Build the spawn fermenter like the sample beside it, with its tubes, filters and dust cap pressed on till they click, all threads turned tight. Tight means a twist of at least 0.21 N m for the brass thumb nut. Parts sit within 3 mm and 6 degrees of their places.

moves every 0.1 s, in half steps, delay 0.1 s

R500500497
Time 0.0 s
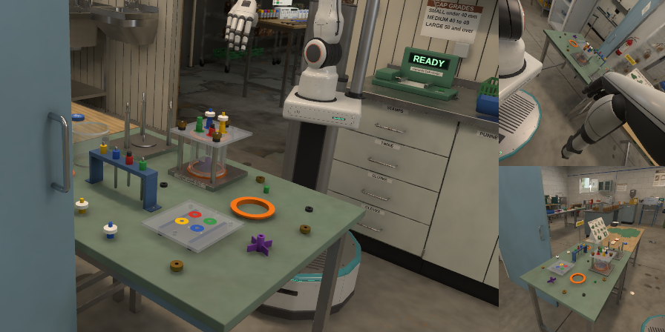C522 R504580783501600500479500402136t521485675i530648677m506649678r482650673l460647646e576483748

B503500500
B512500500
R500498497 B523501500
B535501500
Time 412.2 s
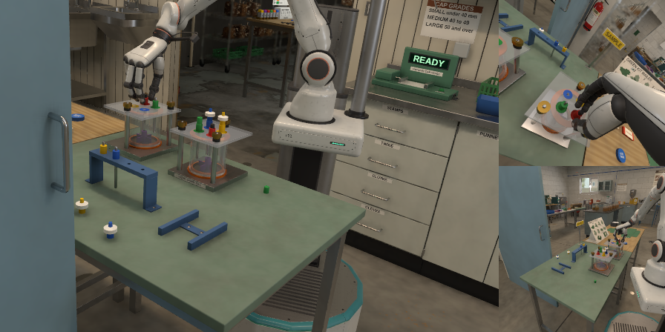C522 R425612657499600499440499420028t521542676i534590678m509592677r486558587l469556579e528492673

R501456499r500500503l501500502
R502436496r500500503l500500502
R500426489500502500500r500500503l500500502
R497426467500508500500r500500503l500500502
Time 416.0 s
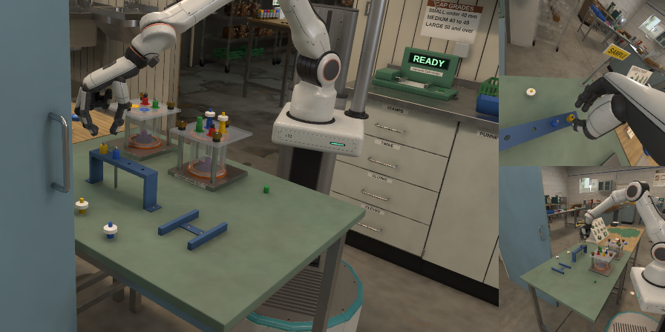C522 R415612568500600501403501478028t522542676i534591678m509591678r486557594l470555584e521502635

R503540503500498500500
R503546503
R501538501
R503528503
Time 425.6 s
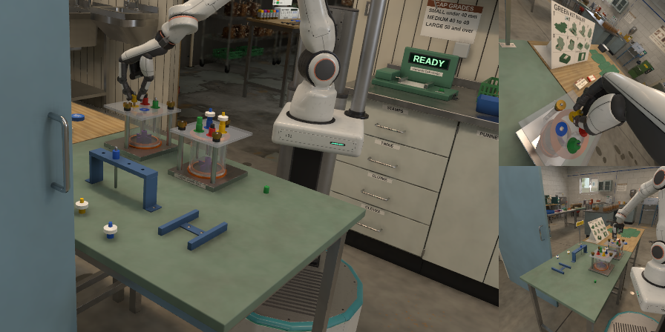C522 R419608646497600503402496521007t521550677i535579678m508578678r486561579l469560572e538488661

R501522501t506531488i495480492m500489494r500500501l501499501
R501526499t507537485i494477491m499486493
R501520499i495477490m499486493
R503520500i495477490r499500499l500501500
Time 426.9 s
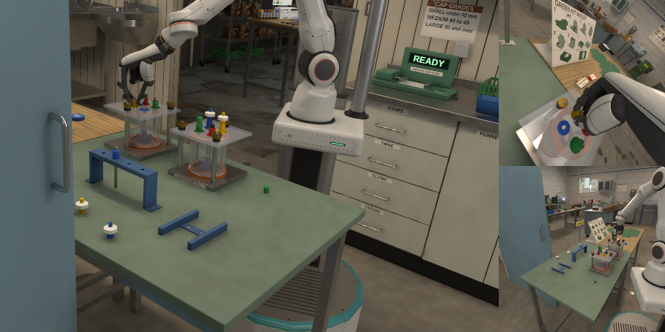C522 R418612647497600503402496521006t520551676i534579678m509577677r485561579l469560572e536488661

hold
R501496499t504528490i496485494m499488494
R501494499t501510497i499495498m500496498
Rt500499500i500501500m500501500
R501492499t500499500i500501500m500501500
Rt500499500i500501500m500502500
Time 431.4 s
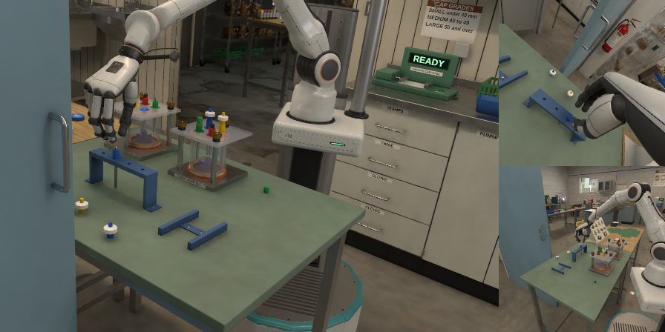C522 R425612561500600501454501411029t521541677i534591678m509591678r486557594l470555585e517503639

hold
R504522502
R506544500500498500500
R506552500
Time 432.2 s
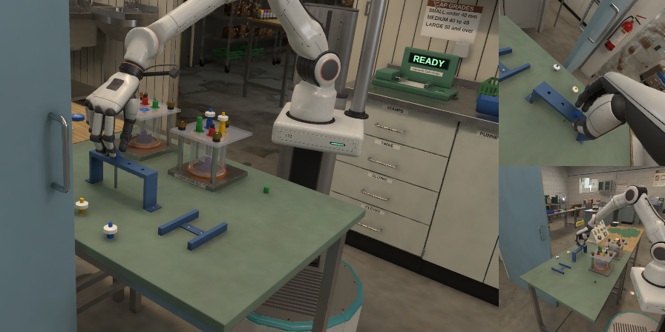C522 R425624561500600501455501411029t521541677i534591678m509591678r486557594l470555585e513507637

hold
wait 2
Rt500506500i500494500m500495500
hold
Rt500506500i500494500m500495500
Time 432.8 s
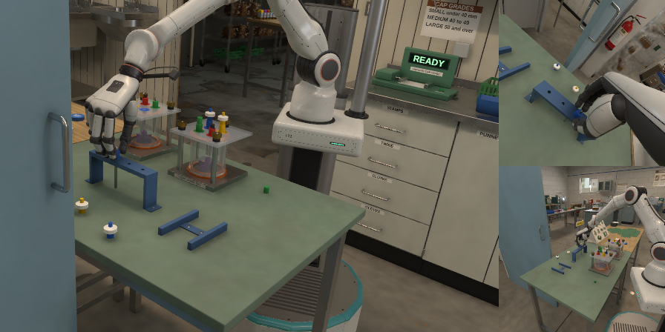C522 R425624561500600501455501411023t521544677i534588678m509588678r486557594l470555585e513507637

Rt500505500i500494500m500495500
Rt500505500i500494500m500495500
Rt500505500i500494500m500495500
Rt500500499i500499499m500495500
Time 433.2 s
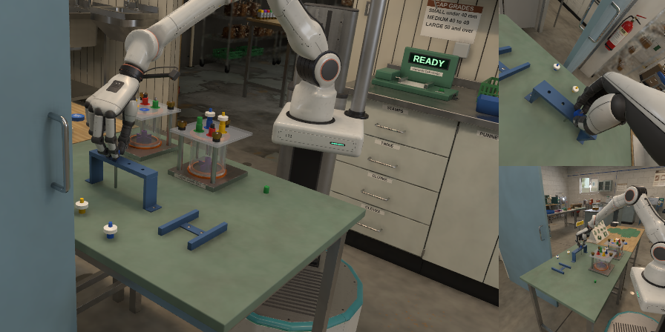C522 R425624561500600501455501411012t521549677i534582679m509582678r486557594l470555585e513507637

Rt501505498i499496498m500499499
Rt501511497i499494498m499497498r500501497l500501497
Rt501514496i499493498r500500496l501500496
Rm500496498r500500496l501501496
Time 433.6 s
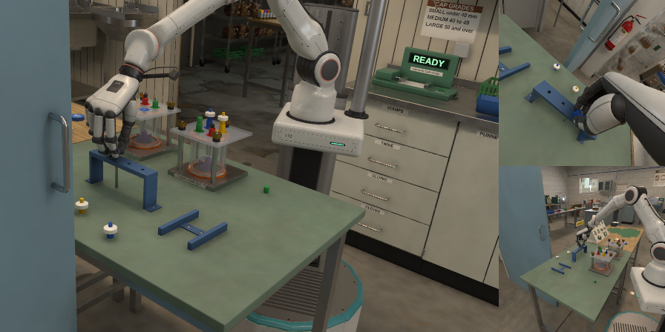C522 R425624561500600501455501411010t521550677i534581678m509581678r486557593l470556584e513507637

Rt502511497i498493498m500496498r500500496l501501496
Rr500500496l501501496
Rr500501496
Ri498492497r500501496l500501497
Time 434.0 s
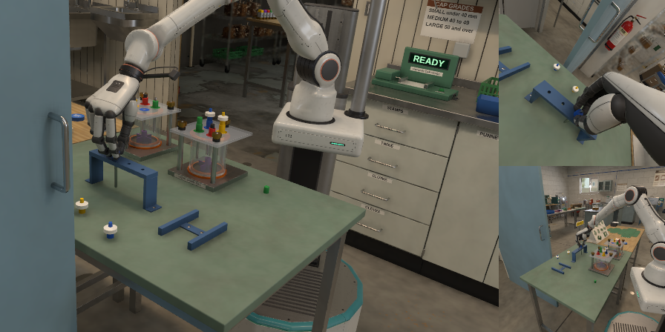C522 R425624561500600501455501411009t520551676i534581679m509581677r486557587l470557579e513507637

R503482503
R503456503r500501496l500501497
R501436501t503512496m500496498l500501497
R503432500t503513496i498492497m500495498r500501497
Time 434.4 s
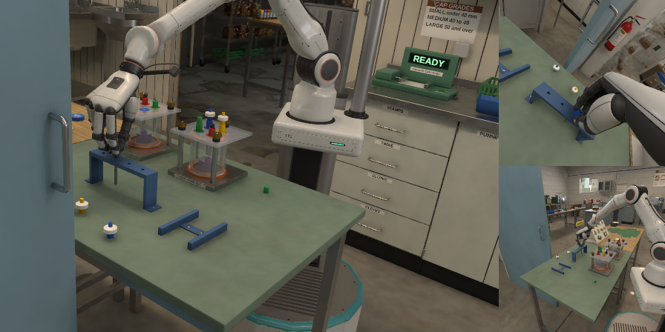C522 R425620561500600501455501411009t520551677i534581678m509581677r486558583l469558575e514505638

R503434500r499502498l500501498
R501432501t502513496i498491497
R501432501500500500500t502514496r499502499
R503430503r500502499
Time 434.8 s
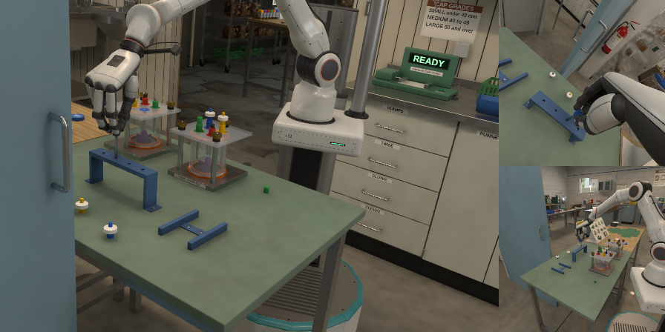C522 R425604561500600501455500411008t521551676i534581678m509581677r486560580l469559572e520501641

R502424514500496500500
R503418533500492500500
R505426558500488500500t503514496i498490497
R505446582500484500500t503515496m499494498
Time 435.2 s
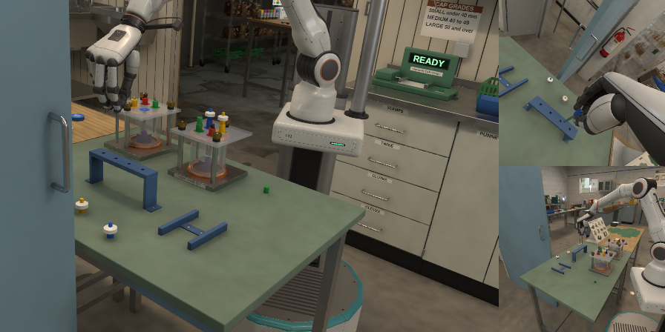C522 R425588565499600500458500409008t521552676i534581678m509581677r486561579l469559572e524496646

R504470596500480497500
R505484604500476497500m500494497
R504490605500476497500
R505490606501476499500
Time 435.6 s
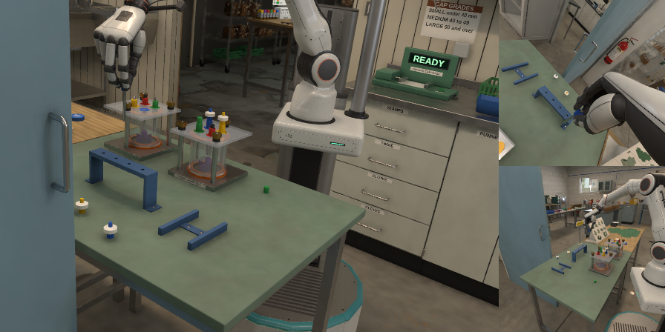C522 R426582586499600499473499404008t521552677i535581679m509580678r486561579l469559572e526494654

R505492606501476499500
R505492606500478497500
R504492605500478497500
R505492604503476497500
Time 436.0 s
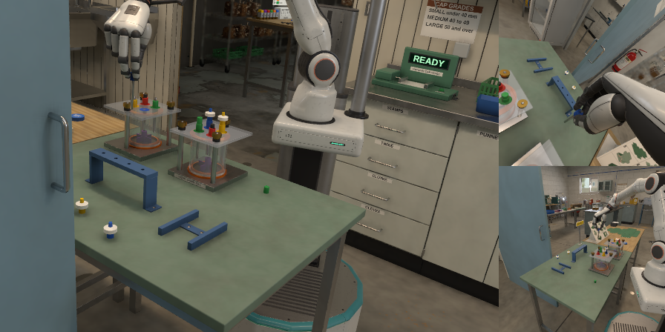C522 R426580608499600498489498401008t521552677i535581679m509580677r486561579l469559572e525493661

R505492604503476497500
R505492604501478499500
R504494596500480497500
R504494581502482496500
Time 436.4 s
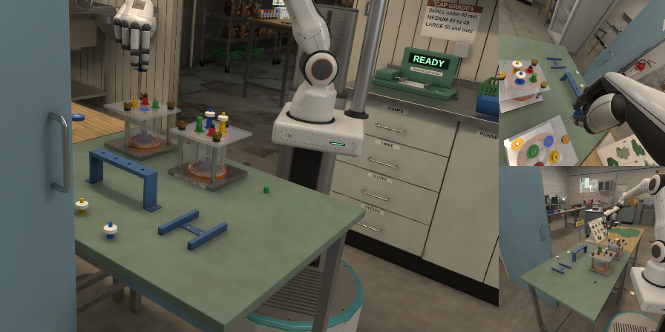C522 R427578628498600498505498400008t521552677i535581679m509580677r486561579l469559572e523494666

R502498555503486497500
R503500524
hold
Rt502512496m499496498
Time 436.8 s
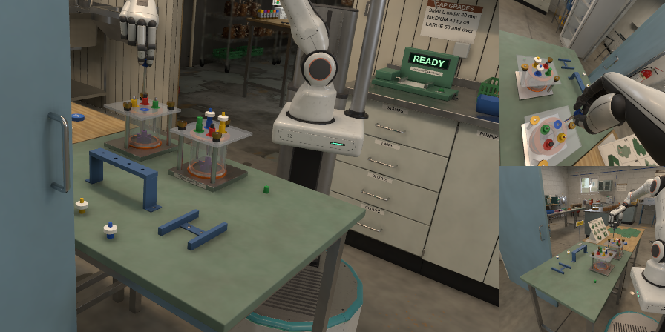C522 R427577640499600498514498401008t521552677i535581679m509580677r486561579l469559572e520496669

Rt502510497i497492497m499497499
hold
hold
hold
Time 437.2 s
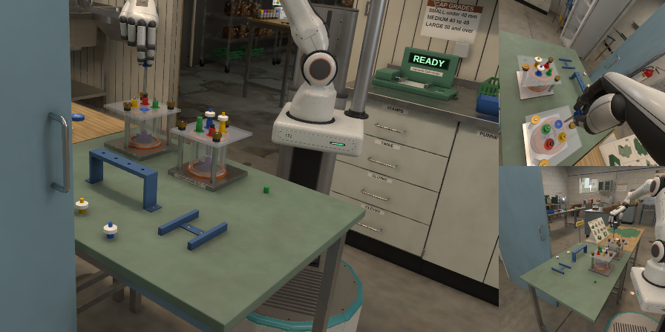C522 R427577640500600499514499401008t521551677i534582679m508580678r486561579l469559572e520496669

hold
hold
Rt503512497i499490497
Rm500496498
Ri498490497
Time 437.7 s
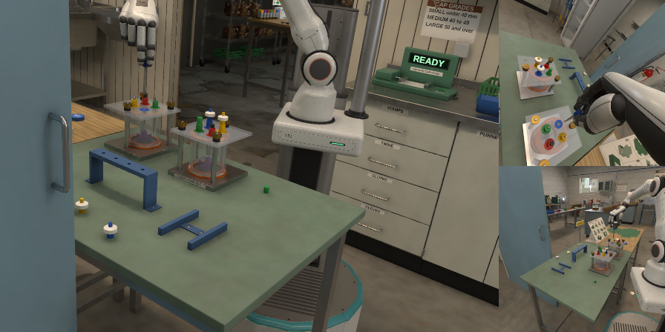C522 R427577640500600499514499401008t521551677i535581679m508580678r486561579l469559572e520496669

Rt502512496
Rt502513496
hold
R501498499i498490496
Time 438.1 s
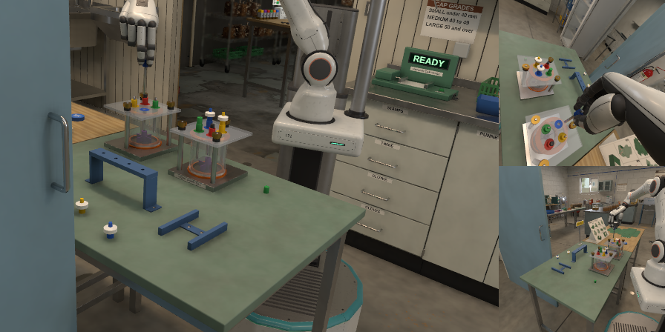C522 R427577640500600499514499401008t521551677i534581679m508580677r486561579l469559572e520496669

Rt503514496
R501502499500500497500
R503506497500500494500i497490496m500495498
R501510499t503515495i497489496
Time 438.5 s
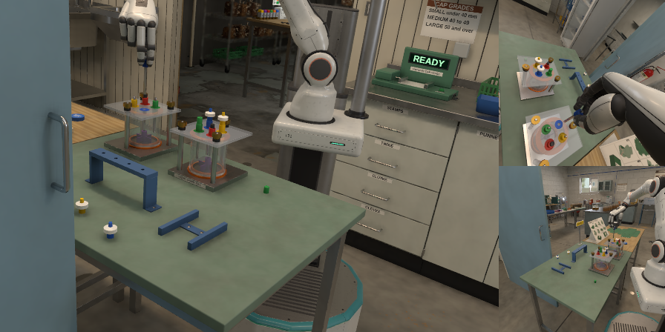C522 R427578640502600499514498401008t521552677i534581678m508580677r486561579l469559572e518497669

R501510499
R503508500
R503508500
R503508500
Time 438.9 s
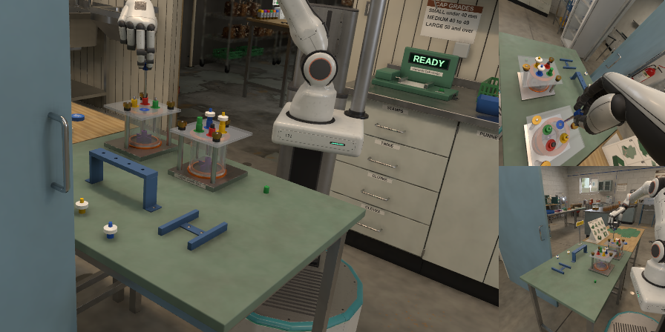C522 R427580640503600499514499401008t521552677i534581678m508580677r486561579l469559572e518497669

R503508500
R503508500
R501510499
R501510499
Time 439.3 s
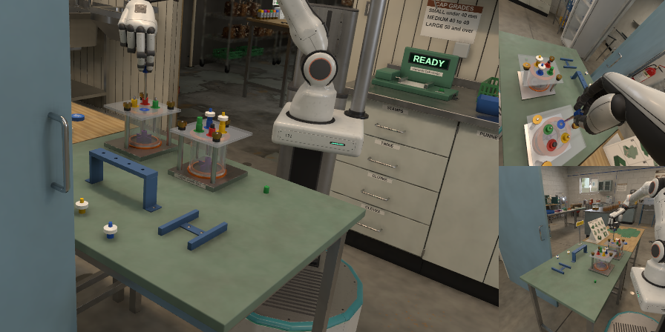C522 R427583640503600499514498401008t521552676i534581678m508580677r486561579l469559572e517498669

R503508500
R503508500
R503508500
R501508499
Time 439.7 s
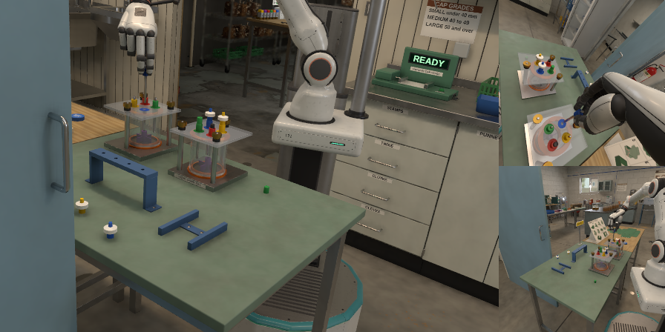C522 R428585640503600499514498401008t521552676i534581678m508580677r486561579l469559572e517498669

R501508499
R503508500
R503508500
R503508500
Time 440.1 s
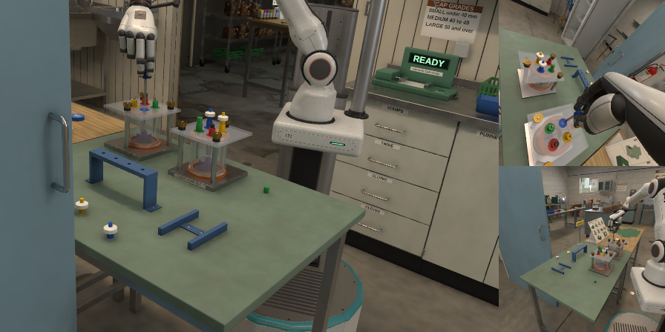C522 R428587640503600499514498401008t521552676i534581678m508580677r486561579l469559572e517498669

R501510499
R500510500
R501508501
R503506500
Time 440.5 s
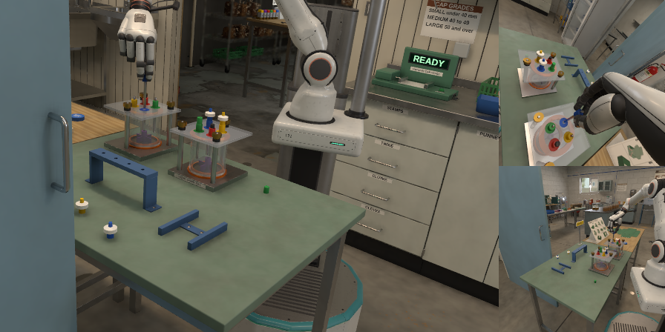C522 R427590640503600499514498401008t521552676i534581678m508580677r486561579l469559572e516498669

hold
R501500499
R503500500
R503502500
R503502500
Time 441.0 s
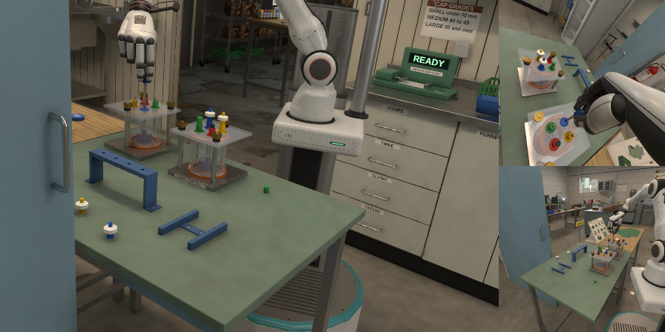C522 R428590640503600499514498401008t521552676i534581678m508580677r486561579l469559572e516499669

R503506500
R501508499
hold
R503500500
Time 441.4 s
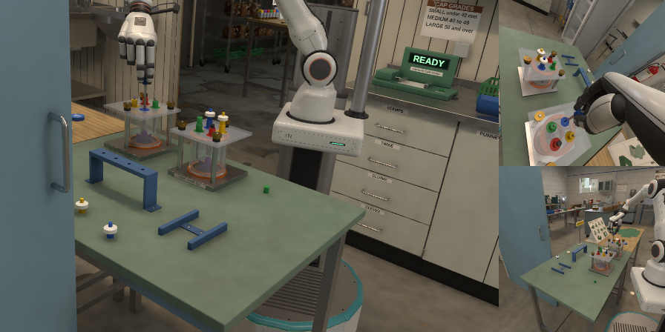C522 R427592640503600499514498401008t521552676i534581678m508580677r486561579l469559572e515499669

R503498500
hold
R501502499t503518494i497487495m500494497
R501524499t504529489i496481493m500489495r500500501l501500501
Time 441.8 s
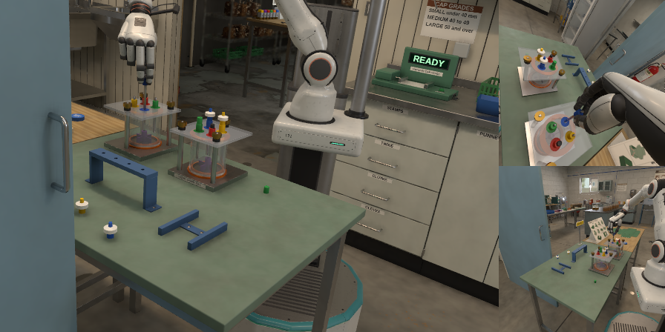C522 R428592640502600499514498401008t521552676i534581678m508580677r486561579l469559572e515499669

R503548500t505535485i496478491m499486493
R503560500t505535485
R501558501500500500500m499486493r499500499
R503556500i494478491
